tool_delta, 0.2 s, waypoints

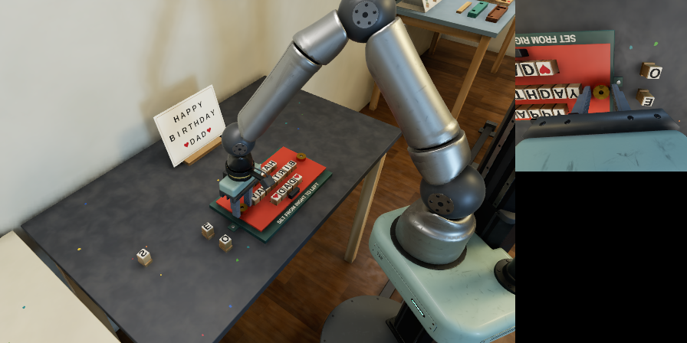R -41 750 679, 1 100 -1, -59 0 -81, 38. Base. Camera 786, 0 68 74, 100 0 0

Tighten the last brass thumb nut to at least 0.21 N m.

R500500500500500483485 B500500500
